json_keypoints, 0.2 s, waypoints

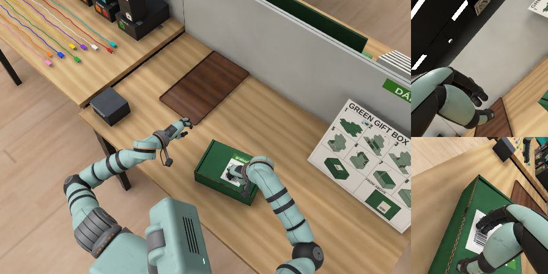R 506 16 99, -3 -13 -99, 24 96 -13, 56, tips 13 5 104, 18 74 106, 3 73 105. L 558 262 179, 61 -11 -78, -77 13 -62, 14, tips 13 -25 104, 17 -52 105, 3 -53 105. Base. Camera -36 -206 1356, 44 29 -85, 54 -84 -1
{"right": {"points": [509.6, 31.8, 218.1, 496.8, -20.2, 104.2, 515.0, 52.6, 94.1], "thumb": [13.0, 5.1, 104.3], "index": [17.5, 73.6, 105.5], "middle": [3.3, 73.3, 104.9]}, "left": {"points": [484.8, 275.3, 272.8, 544.9, 263.9, 168.1, 571.4, 259.3, 189.4], "thumb": [12.8, -25.5, 104.1], "index": [17.4, -52.1, 105.1], "middle": [3.0, -52.8, 104.8]}, "base": [0.0, 0.0, 0.000]}

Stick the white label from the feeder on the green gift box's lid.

{"right": {"points": [511.8, 29.7, 236.6, 498.4, -23.6, 123.3, 517.3, 49.6, 112.4], "index": [17.7, 73.8, 104.7], "middle": [3.5, 74.1, 105.3]}, "left": {"points": [485.6, 275.6, 271.9, 545.5, 264.2, 167.1, 572.2, 259.6, 188.6], "thumb": [13.4, -24.9, 104.2], "middle": [3.0, -52.0, 104.8]}, "base": [-0.2, 0.1, 0.000]}
